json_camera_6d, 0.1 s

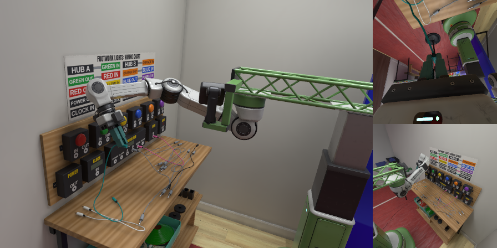R -250 72 957, 41 91 6, 45 -26 85, 11. Base. Camera 753, 9 -94 -33
{"arm": {"position": [-0.250, 0.072, 0.957], "rotation": [-0.790, 0.326, 0.519, 0.452, -0.263, 0.853], "gripper": 0.011}, "base": [0.000, 0.000, 0.000]}

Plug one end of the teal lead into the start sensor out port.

{"arm": {"position": [-0.239, 0.041, 0.938], "rotation": [-0.536, 0.283, 0.796, 0.800, -0.131, 0.585], "gripper": 0.000}, "base": [0.000, 0.000, 0.000]}
